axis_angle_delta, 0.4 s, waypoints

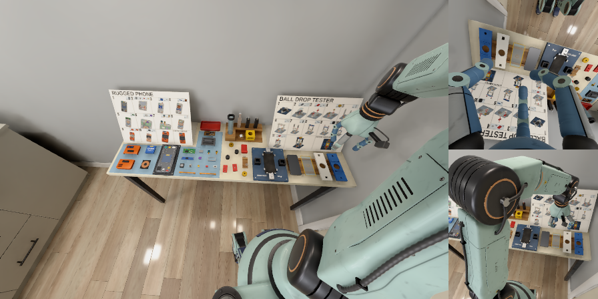R 323 -268 278, 0 0 -100, 43 90 0, 55, tips 0 -63 147, 19 10 147, -19 10 147. Base. Camera 42 202 744, 54 -6 -84, -11 -99 0

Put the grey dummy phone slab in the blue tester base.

position: 1.8 0.3 -6.4; rotation: 0.00 0.00 -1.00 47.5; gripper: 5.4; thumb: 0.0 -0.1 0.0; index: 0.0 0.0 0.0; middle: 0.0 0.0 0.0
base: 0.0 0.0 0.0
